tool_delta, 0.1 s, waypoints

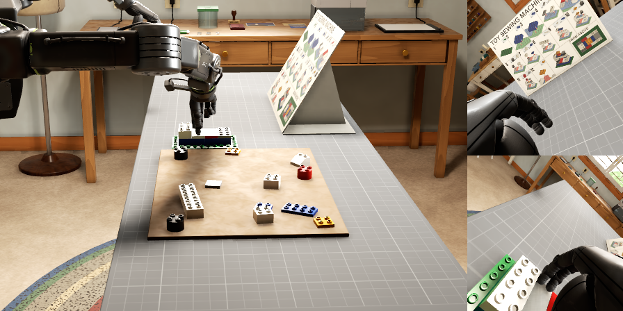R -87 522 1737, 1 100 1, -6 -1 100, 38, tips 12 15 104, 20 65 105, 5 65 105, -8 34 56, -18 33 50. L -234 362 2011, 0 100 0, -95 0 -31, 44, tips 13 -11 104, 20 -67 105, 5 -67 105, -9 -34 55, -18 -32 50. Base. Camera 565, 0 32 95, 100 0 0

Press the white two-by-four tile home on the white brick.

R500498514501500501506t501496501i500501500m500501500r500501500l501500499 L500498501500500500501t500500500i500500500m500500500r500500500l500500499 B500500500
